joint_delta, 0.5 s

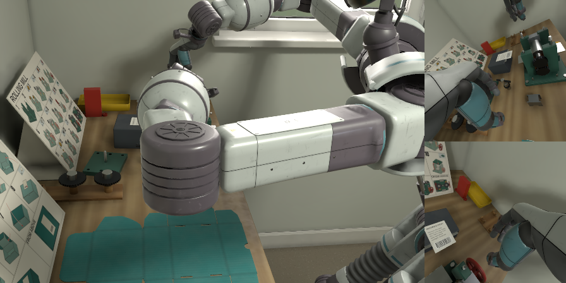R joints 140 65 -116 118 64 -87 100, 677 -375 206, -4 4 -100, 69 -73 -6, 35, tips 21 31 153, 34 86 155, 9 86 155. L joints 116 43 -97 122 59 -54 47, 637 -19 153, 5 -4 -100, -73 68 -6, 41, tips 22 -27 153, 33 -88 154, 9 -89 154. Torso joints 462. Base. Camera 295 1070 758, 16 -87 -47, -98 -21 5

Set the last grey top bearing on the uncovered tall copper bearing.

R512582497459478735124501t500500500i500500500m500500500 L485420466430657590209502t499501500i500499501m499499500 B500500500
